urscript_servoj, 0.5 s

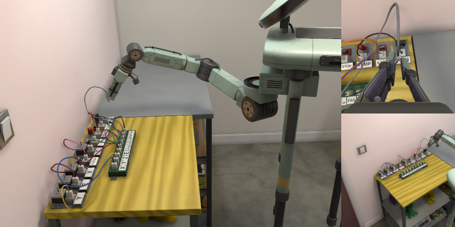R joints 47 98 -72 80 83 -79 23, 919 -45 155, 52 11 -84, 19 -98 -2, 11. Torso joints 609. Base. Camera 140 1326 754, 30 -86 -42, -95 -31 -5
servoj([0.8224, 1.7167, -1.2509, 1.3898, 1.4522, -1.3824, 0.4080])
rq_move(232)
set_torso([0.609])
set_base([0.000, 0.000, 0.0000])

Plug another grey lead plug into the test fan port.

servoj([0.8572, 1.5644, -1.3069, 1.3837, 1.3636, -1.1685, 0.2399])
rq_move(255)
set_base([0.000, 0.000, 0.0001])
